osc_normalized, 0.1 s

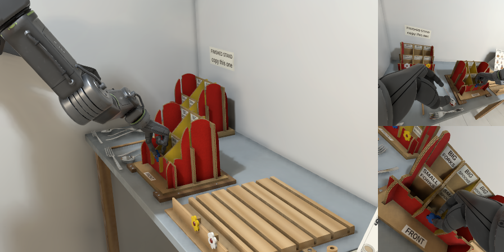R 524 -65 70, 2 -1 -100, 99 -16 2, 4, tips 13 27 104, 13 50 105, 5 38 53, -9 35 47, -18 35 42. L 481 285 222, -16 -78 -60, -98 17 4, 14, tips 13 -21 104, 13 -58 105, 6 -36 62, -8 -34 55, -18 -33 50. Base. Camera -193 -1320 612, 53 79 -31, 82 -57 -6

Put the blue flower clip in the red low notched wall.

[0.000, 0.000, -0.005, 0.000, 0.000, 0.000, 1.00, 0.000, 0.000, 0.000, 0.000, 0.000, 0.000, 0.000, 0.000, 0.000, 0.000, 0.000, 0.000, 0.000, 0.000, 0.000, 0.000, 0.000, 0.000, 0.000, 0.000, 0.000, 0.65, 0.000, 0.000, 0.000, 0.000, 0.000, 0.000, 0.000, 0.000, 0.000, 0.000, 0.000, 0.000, 0.000, 0.000, 0.000, 0.000, 0.000, 0.000]
